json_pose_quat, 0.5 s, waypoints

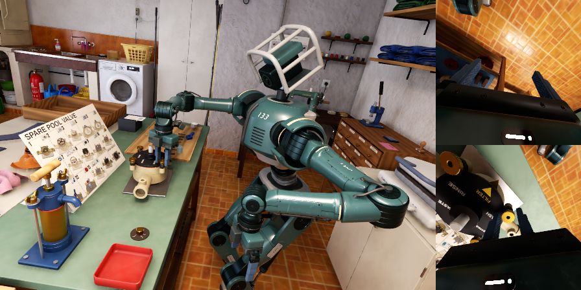R 474 -26 955, 0 0 -100, -71 70 0, 34. L 281 403 853, 0 0 -100, 0 100 0, 110. Base. Camera 571 916 1437, -29 -88 -38, -96 27 12
{"right": {"position": [0.474, -0.026, 0.955], "rotation": [0.000, 0.385, -0.923, 0.000], "gripper": 0.034}, "left": {"position": [0.281, 0.403, 0.853], "rotation": [0.000, 0.000, -1.000, 0.000], "gripper": 0.110}, "base": [0.000, 0.000, 0.000]}

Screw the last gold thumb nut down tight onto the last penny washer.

{"right": {"position": [0.474, -0.027, 0.955], "rotation": [0.000, 0.051, -0.999, -0.001], "gripper": 0.014}, "left": {"position": [0.280, 0.403, 0.854]}}
